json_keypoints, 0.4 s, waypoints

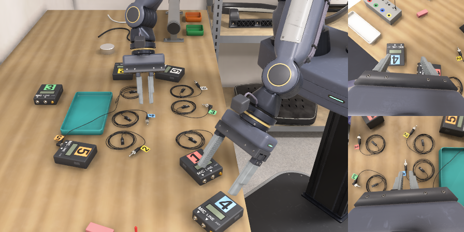R 494 -303 49, 28 45 -85, 85 -53 0, 16. L 555 46 73, 63 -4 -77, -5 -100 1, 83. Camera 943 402 586, -50 -64 -58, -79 61 0
{"right": {"points": [459.7, -357.6, 150.1, 478.5, -293.9, 48.5, 508.9, -312.8, 48.6]}, "left": {"points": [479.2, 50.9, 165.6, 553.0, -4.8, 73.6, 557.7, 97.7, 72.4]}}

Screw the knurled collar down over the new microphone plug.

{"right": {"points": [460.3, -355.9, 146.6, 479.1, -292.2, 45.1, 509.6, -311.1, 45.2]}, "left": {"points": [469.5, 76.1, 146.8, 546.1, 29.1, 52.2, 539.6, 131.5, 51.8]}}
